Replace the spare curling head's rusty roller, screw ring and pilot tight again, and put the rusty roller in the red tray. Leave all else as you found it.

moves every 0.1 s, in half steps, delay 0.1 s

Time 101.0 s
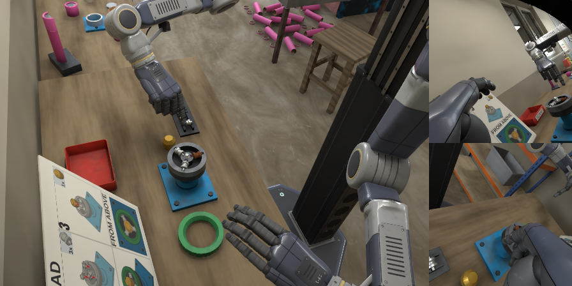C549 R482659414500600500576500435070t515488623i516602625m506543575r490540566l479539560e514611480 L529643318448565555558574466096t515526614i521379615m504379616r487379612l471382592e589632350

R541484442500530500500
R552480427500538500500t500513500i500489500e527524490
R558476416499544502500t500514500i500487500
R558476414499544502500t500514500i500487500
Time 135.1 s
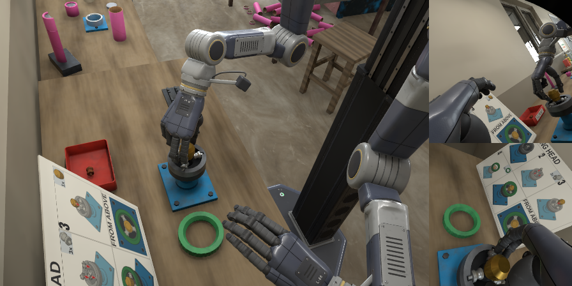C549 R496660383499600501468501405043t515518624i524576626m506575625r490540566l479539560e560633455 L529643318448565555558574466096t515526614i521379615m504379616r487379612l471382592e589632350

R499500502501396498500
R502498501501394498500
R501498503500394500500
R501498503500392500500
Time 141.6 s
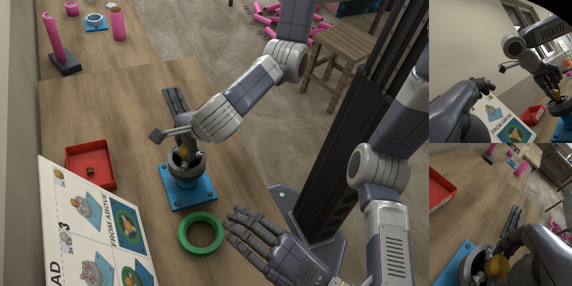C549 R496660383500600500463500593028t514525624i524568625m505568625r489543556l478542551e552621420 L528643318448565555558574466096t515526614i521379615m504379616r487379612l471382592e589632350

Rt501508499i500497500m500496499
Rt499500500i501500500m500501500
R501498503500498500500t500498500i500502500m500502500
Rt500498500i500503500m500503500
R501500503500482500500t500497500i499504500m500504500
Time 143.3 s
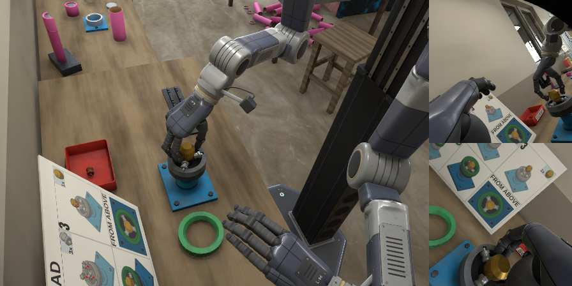C549 R496660383500600501424500435042t515518624i524575625m506575625r490540566l478539559e562633458 L529643318448565555558574466096t515526614i521379615m504379616r487379612l471382592e588632350

R499498502498406499500
R499498502500404500500
R499498502500400500500
R499500502498396499500e433484435
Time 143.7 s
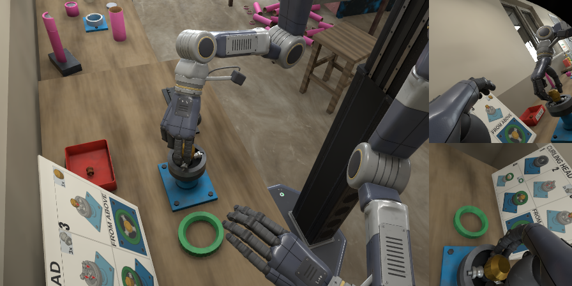C549 R496660383499600501486501401042t515518624i524575625m506575625r490540566l479539559e558632452 L529643318448565555558574466096t515526614i521379615m504379616r487379612l471382592e589632350

R499500502499394497500
R502498501501394498500
R501498503500394500500
R501498503500396500500
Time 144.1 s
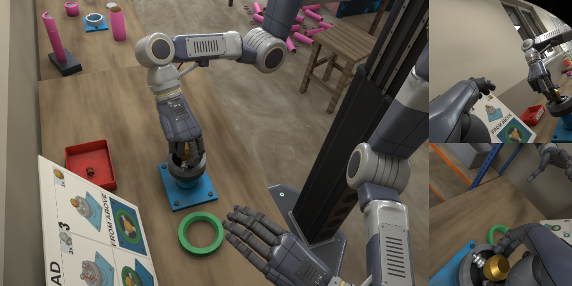C549 R496660382499600500561500420042t515518624i524575625m506575625r490540566l479539559e542628440 L529643318448565555558574466096t515526614i521379615m504379616r487379612l471382592e589632350

R501496504500412500500
R501496503500430500500
R502498501500436500500e449468487
R502498501500436500500e437462506
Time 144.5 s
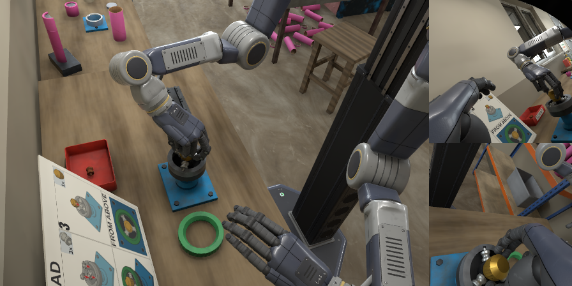C549 R496660382500600499596500472042t515518624i524575625m506575625r490540566l479539559e529620433 L529643318448565555558574466096t515526614i521379615m504379616r487379612l471382592e589632350

R501500503500434500500e430456512
R501500504500434500500e435452506
R501500504500428500500e441446493
R501500503500416500500e448438480
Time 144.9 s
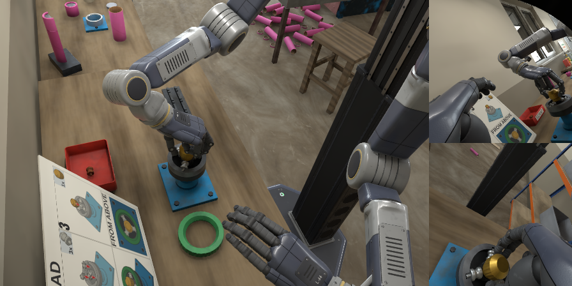C549 R496660382500600500598500522042t515518624i524575625m506575625r490540566l479539559e515611434 L529643318448565555558574466096t515526614i521379615m504379616r487379612l471382592e589632350

R501500503500412500500e460440474
R501498503500424500500e475454475
R503498503500446500500
R503500505500472500500
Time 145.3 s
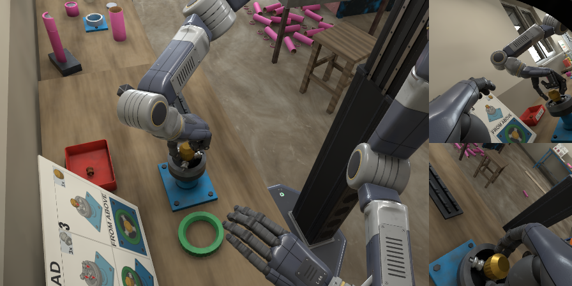C549 R496660382500600500569500573042t515518624i524575625m506575625r490540566l479539559e507600430 L529643318448565555558574466096t515526614i521379615m504379616r487379612l471382592e589632350

hold
Re497492497
hold
hold
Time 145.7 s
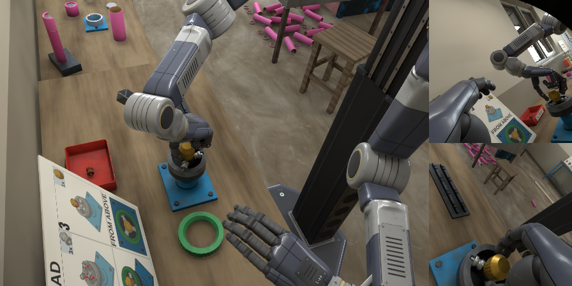C549 R496660383500600500563500578042t515518624i524575625m506575625r490540566l479539559e506598429 L529643318448565555558574466096t515526614i521379615m504379616r487379612l471382592e589632350

hold
R502498501t500505500i500495500m500495500
Re494492498
R501498503i500495500m500495500
Rt500504500i499500500m500495500
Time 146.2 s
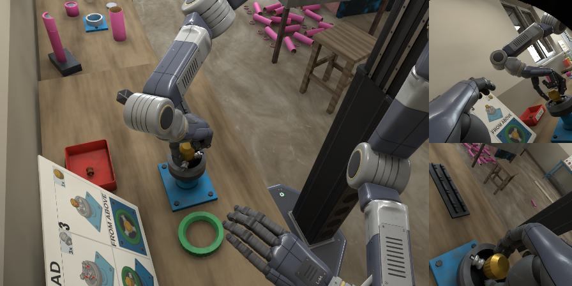C549 R496660382500600500563500577035t515521624i524572625m506572625r490540566l479539559e506597429 L529643318448565555558574466096t515526614i521379615m504379616r487379612l471382592e589632350

R501498503500502500500t500504500m500499500e494490498
R501498503500506500500t500499500i500499500e492486499
R501498503500524500500t501513497i500492499m500493498r500500499l500500499e490490505
R501500503500544500500t503527491i499485496m499485494r500500497l500500498
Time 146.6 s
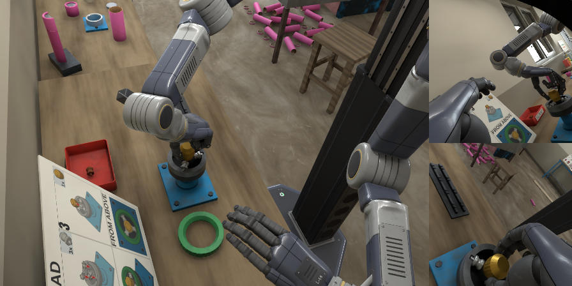C549 R496660382500600500565500576033t515523625i523572625m506571626r490540566l479539559e504596429 L529643318448565555558574466096t515526614i521379615m504379616r487379612l471382592e589632350

R501500504500572500500t505538485i498480494m499481492l501500497
R501500503500594500500t505535486i497482494r500500497
R503498503498604499500t505535486i497481494r500500497l501501497
R503498503497606501500t505533488i497482495m500483494e513550587
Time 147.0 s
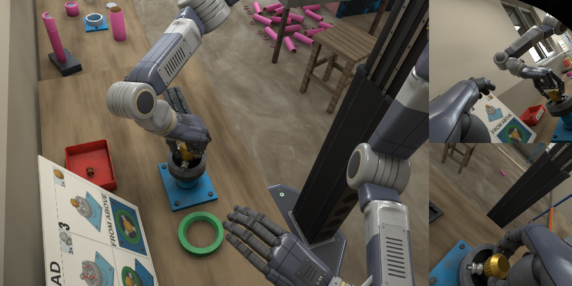C549 R496660382500600501594500535028t514526624i524569625m506568625r490540563l479539557e504599436 L529643318448565555558574466096t515526614i521379615m504379616r487379612l471382592e589632350

R503498503500606500500t505531488i498483495m500484494r500500497l500500498
R503498503500606500500t504529490i498485496m499486495r500501497l500500498
R503500503500606500500t504526492i498487497m499488496l500500498
R503500503500606500500t504523493i498488497m499489496r500501497l500501498
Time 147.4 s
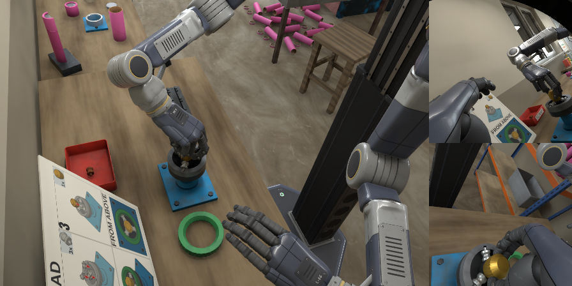C549 R496660383499600500591501457028t514525624i524569625m507568625r490540560l479539554e510612455 L529643318448565555558574466096t515526614i521379615m504379616r487379612l471382592e589632350

R504500501500606500500t504521494i499489497m500490496r500501498
R504500501500606500500t504519495i499490498m500491497l500501499
R504500501500606500500r500501499l500501499
R504500501499606502500t504520494i498490497r500501499
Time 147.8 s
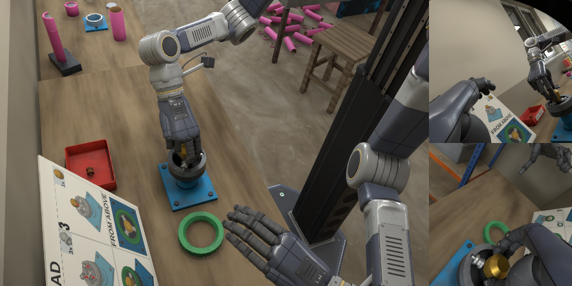C549 R496660383500600500532500405029t515525624i524569625m506568625r490541557l478541552e529625466 L529643318448565555558574466096t515526614i521379615m504379616r487379612l471382592e589632350

R504500499499604502500t504521494i498489497m500490496l500501499
R504500499502604501500t503522494r499501499
R503498499502602501500t504524493i498488497m500489496
R503500499501598503500t504525492i498487497m500488496e535504484
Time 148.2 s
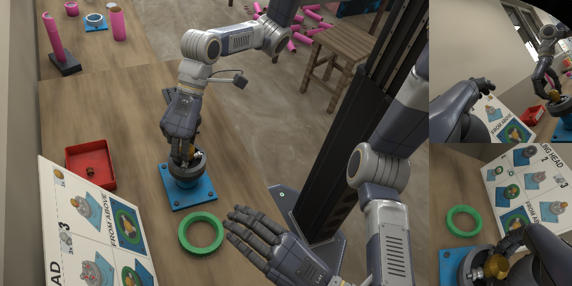C549 R496660383501600500455500411029t515525624i524569625m506568625r490542556l478542551e552632464 L529643318448565555558574466096t515526614i521379615m504379616r487379612l471382592e589632350

R504500499501596503500r500501500e509502480
R504500499502596501500m499489496
R503500499502598501500
R503500499502602501500
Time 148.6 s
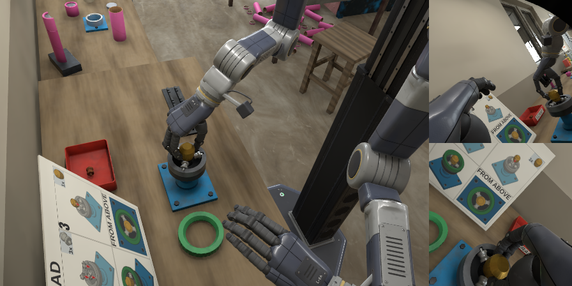C549 R496660383501600500407501464029t515525624i523569626m506568625r490543556l478542551e554632460 L529643318448565555558574466096t515526614i521379615m504379616r487379612l471382592e589632350

R502500501502606501500t504524493i499488497m500490496
R500500500502606501500
R500498500504586501500
R503498499504558501500t504523493
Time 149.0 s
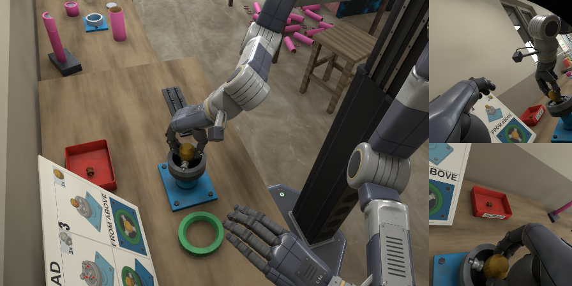C549 R496660383500600498408501540029t515524624i524569625m506567625r490543556l478542551e540628447 L529643318448565555558574466096t515526614i521379615m504379616r487379612l471382592e589632350

R500498500503540499500
R500498500501532498500e499488464
R498498499500532500500e525494458
R498498499502532501500e546496450
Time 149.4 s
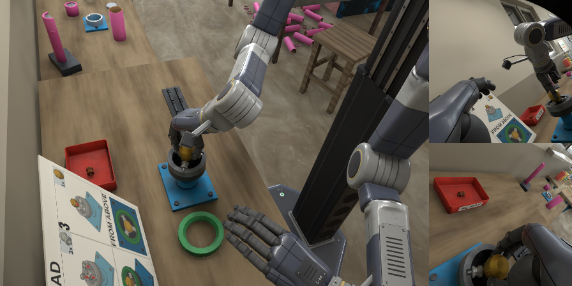C549 R496660383500600499428501569029t514524624i524569625m506568625r490543556l478542551e537625438 L529643318448565555558574466096t515526614i521379615m504379616r487379612l471382592e589632350

R500498500502534501500e553494444
R500498500502538501500e551486437
R500498500502544501500e546476433
R502498501500534500500e530476449
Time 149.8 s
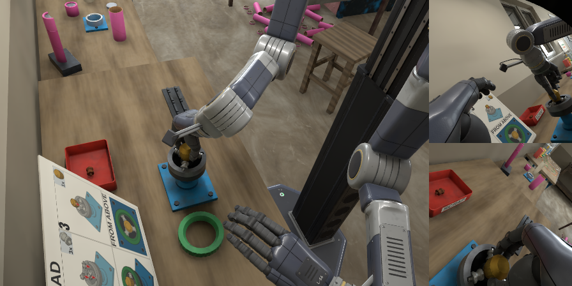C549 R496660383500600500449500586029t513524624i524568625m506568625r490543556l478542551e547624426 L529643318448565555558574466096t515526614i521379615m504379616r487379612l471382592e589632350

hold
R502498501502502501500
Rt507523493m500491497
Rt506522494i498490497
